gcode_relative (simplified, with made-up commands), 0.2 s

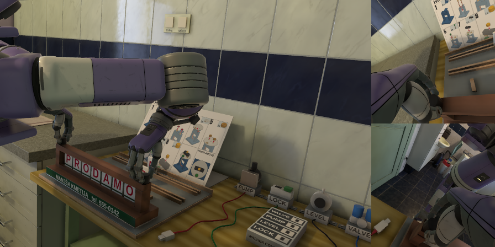R 427 -201 142, 0 0 -100, -100 4 0, 21, tips 15 29 124, 24 65 125, 6 65 124, -10 40 61. L 425 202 142, 0 0 -100, -88 -47 0, 21, tips 16 -29 124, 24 -65 125, 6 -66 125, -10 -40 61. Base. Camera -95 -699 446, 79 58 -21, 61 -79 11

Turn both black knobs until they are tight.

T1 G91 G1 X0.0 Y0.0 Z0.0 A-0.1 B0.0 C-23.8 S6.4
T1 M100 (ring) 0.0 0.1 -1.7
T2 G91 G1 X-0.9 Y-0.4 Z-0.1 A0.1 B0.2 C-24.0 S6.4
T2 M100 (ring) 0.0 -0.1 -1.7
